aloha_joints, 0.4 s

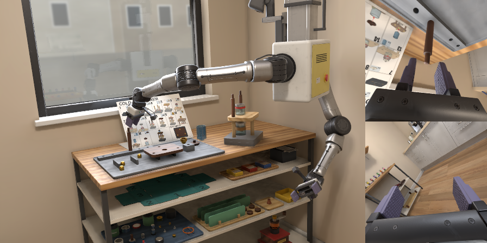R joints -29 -6 -57 58 -60 44 -129, -97 238 682, -7 100 5, 85 8 -52, 94. L joints 90 42 -111 53 92 -45 22, 739 453 978, 49 6 -87, -12 99 0, 37. Torso joints 451. Base. Camera -595 1670 1344, 62 -76 -21, -78 -62 -6
[1.568, 0.728, -1.941, 0.919, 1.612, -0.782, 0.379, 0.40, -0.501, -0.099, -1.000, 1.008, -1.051, 0.773, -2.255, 1.00, 0.451, 0.000, 0.000, 0.000]

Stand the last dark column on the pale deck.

[1.514, 0.666, -1.929, 0.786, 1.679, -0.758, 0.290, 0.40, -0.501, -0.100, -0.999, 1.005, -1.050, 0.775, -2.258, 1.00, 0.451, 0.000, 0.000, 0.000]
